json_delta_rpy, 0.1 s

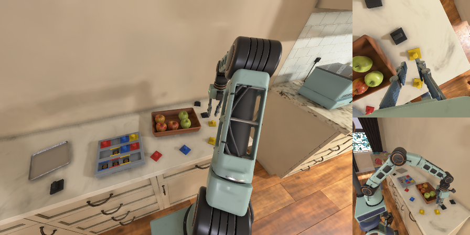R 519 -294 104, 0 1 -100, -35 -94 -1, 30. Base. Camera -1 110 637, 70 -22 -68, -30 -95 0

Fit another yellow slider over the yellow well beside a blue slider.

{"arm": {"position": {"x": 1.2, "y": -5.4, "z": -5.9}, "rotation": {"roll": 0.0, "pitch": 0.1, "yaw": -0.3}}}
